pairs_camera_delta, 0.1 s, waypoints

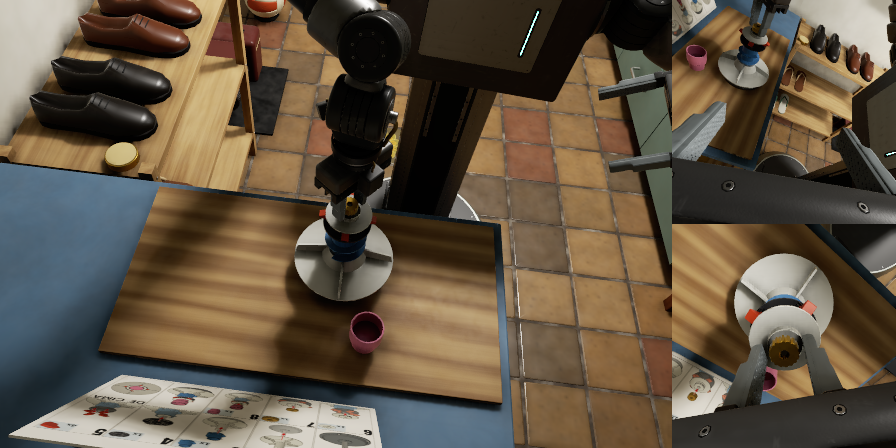R 21 -31 849, -5 54 84, 73 -55 40, 37. L 402 -139 784, -88 13 45, 5 -94 35, 110. Base. Camera 1743, 5 -55 -84

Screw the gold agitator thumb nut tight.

R: position x=+0 y=+0 z=+0 rotation rx=+2.0 ry=-23.1 rz=-35.3 | L: position x=+0 y=+0 z=+0 | base forward=+1 left=+0 turn_left=+0.0
